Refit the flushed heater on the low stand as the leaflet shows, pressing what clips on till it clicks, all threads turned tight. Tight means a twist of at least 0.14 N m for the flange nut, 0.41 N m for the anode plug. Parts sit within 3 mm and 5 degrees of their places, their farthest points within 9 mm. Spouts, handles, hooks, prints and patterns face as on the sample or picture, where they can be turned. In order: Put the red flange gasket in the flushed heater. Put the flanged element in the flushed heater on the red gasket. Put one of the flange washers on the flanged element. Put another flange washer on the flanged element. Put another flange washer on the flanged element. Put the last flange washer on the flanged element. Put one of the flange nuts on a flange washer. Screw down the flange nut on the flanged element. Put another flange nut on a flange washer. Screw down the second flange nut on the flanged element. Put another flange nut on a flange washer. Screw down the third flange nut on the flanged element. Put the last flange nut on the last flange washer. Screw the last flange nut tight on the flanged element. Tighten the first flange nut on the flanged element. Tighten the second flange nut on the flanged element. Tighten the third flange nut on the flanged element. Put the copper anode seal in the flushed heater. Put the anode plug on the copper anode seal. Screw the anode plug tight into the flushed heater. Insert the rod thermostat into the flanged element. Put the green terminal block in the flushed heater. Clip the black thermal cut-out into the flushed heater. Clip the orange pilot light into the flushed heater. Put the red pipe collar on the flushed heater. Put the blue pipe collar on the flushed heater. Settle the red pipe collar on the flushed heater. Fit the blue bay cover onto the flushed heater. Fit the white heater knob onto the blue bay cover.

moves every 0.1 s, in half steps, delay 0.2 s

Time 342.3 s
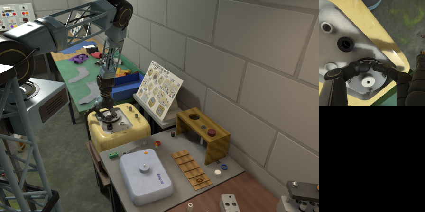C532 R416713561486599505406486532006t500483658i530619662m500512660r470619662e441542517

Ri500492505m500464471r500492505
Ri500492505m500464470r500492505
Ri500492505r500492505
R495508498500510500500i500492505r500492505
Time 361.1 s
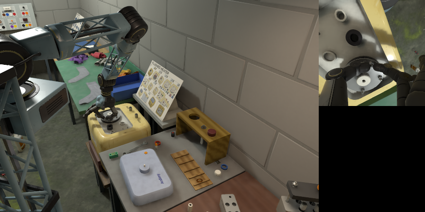C532 R417713561486599501401485504006t500484658i530624657m500513661r470624657e458554506

Rt500522484i500493506m500466473r500493506
Rt500522484i500492506m500468475r500492506
Rt500524483i500492506m500467475r500492506
Ri500492506m500467474r500492506
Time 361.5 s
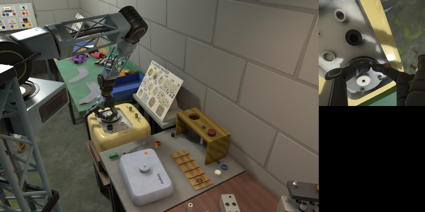C532 R417713561486599501401486504003t500484658i530621660m500510659r470620661e458554506

Ri500492505r500492505
Rt500524482i500492505r500492505
R497502499500510500500i500492505r500492505
R496502497500532500500i500492505r500492505
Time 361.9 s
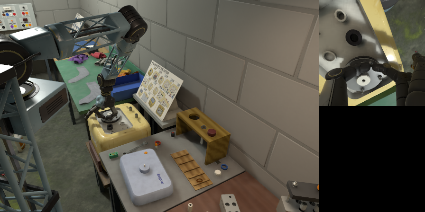C532 R417712561486599501401486504003t500484659i530611667m500510660r470611668e457553506

R496502497500550500500i500492505r500492505e537474464
R495504498498560501500i500491504r500494503e510454485
R494504497497564499500e488448502
R494506497497566499500i500495502
